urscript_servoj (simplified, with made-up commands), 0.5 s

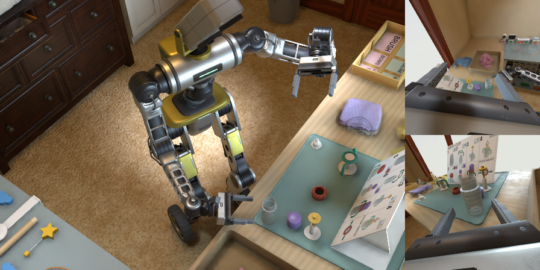R joints 3 -1 5 85 -100 64 -88, 476 -64 811, 50 85 -15, 86 -51 0, 84. L joints 43 52 3 126 -92 78 -16, 432 205 1219, 66 -66 -36, -75 -57 -34, 110. Torso joints 416. Base. Camera 1301 -578 2360, -60 27 -75, 49 87 -8
right: servoj([0.0515, -0.0216, 0.0863, 1.4874, -1.7523, 1.1217, -1.5359])
right: rq_move(60)
left: servoj([0.7553, 0.9133, 0.0452, 2.2032, -1.6097, 1.3616, -0.2785])
left: rq_move(0)
set_torso([0.416])
set_base([0.000, 0.000, 0.0000])

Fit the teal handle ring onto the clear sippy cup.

right: servoj([0.0520, -0.0221, 0.0869, 1.4828, -1.7507, 1.1217, -1.5409])
left: servoj([0.8605, 1.0448, -0.3729, 2.0565, -1.5770, 1.2275, -0.3241])
set_torso([0.418])
